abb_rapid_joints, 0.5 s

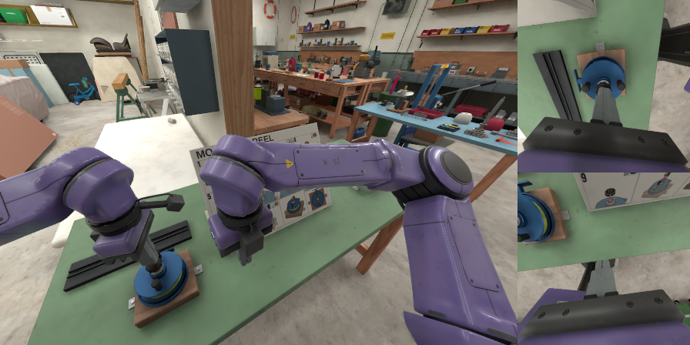R joints 119 31 98 118 81 120 33, 320 -38 159, 1 1 -100, 29 -96 -1, 0. L joints 127 52 81 121 80 118 -63, 376 156 137, 1 0 -100, -100 4 -1, 0. Torso joints 613. Base. Camera 134 -22 496, 79 -20 -58, -25 -97 0
T_ROB_R: MoveAbsJ [118.5,31.0,98.0,118.1,81.3,119.5,33.5], vmax, fine, tool0;
T_ROB_R: g_MoveTo 0.0;
T_ROB_L: MoveAbsJ [126.7,52.1,81.5,121.4,79.8,118.0,-63.1], vmax, fine, tool0;
T_ROB_L: g_MoveTo 0.0;
Set_torso [613.4];
Set_base [0.0,0.0,0.0];

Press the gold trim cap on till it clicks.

T_ROB_R: MoveAbsJ [118.5,30.9,97.7,117.5,81.2,119.6,32.9], vmax, fine, tool0;
T_ROB_R: g_MoveTo 5.0;
T_ROB_L: MoveAbsJ [124.4,52.7,80.4,122.8,78.9,115.2,-61.5], vmax, fine, tool0;
Set_base [-0.1,0.0,0.0];
